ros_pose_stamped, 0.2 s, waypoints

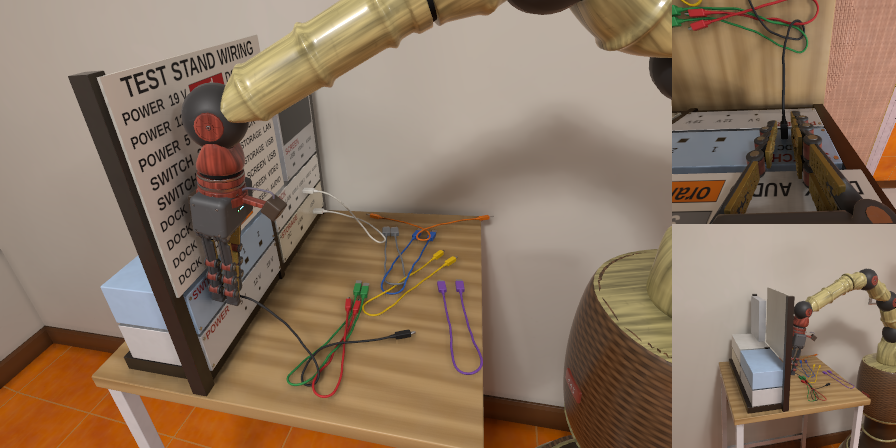R 781 52 154, 18 -4 -98, 18 98 -1, 20. Base. Camera 515 573 549, 14 -87 -48, -99 -10 -10
pose: {position: {x: 0.7806, y: 0.0519, z: 0.1542}, orientation: {x: 0.087, y: 0.992, z: -0.011, w: 0.090}}
gripper: {position: 0.0200}
base: {forward: 0.0000, left: 0.0000, turn_left: 0.000}

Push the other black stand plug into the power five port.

pose: {position: {x: 0.7792, y: 0.0525, z: 0.1572}, orientation: {x: 0.089, y: 0.992, z: -0.012, w: 0.089}}
